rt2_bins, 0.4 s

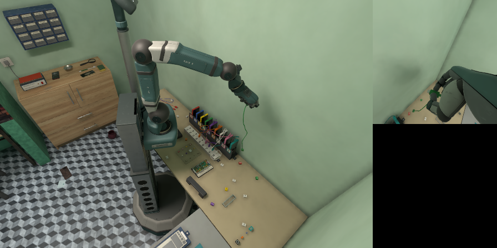R 498 -96 614, 21 32 -92, 69 -72 -9, 1, tips 18 36 106, 18 59 108, 6 45 63. Base. Camera 74 -774 1249, 12 68 -73, 99 -16 1

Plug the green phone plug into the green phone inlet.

0 128 128 128 128 128 128 255 128 128 128 128 128 128 128 128 128 128 128 128
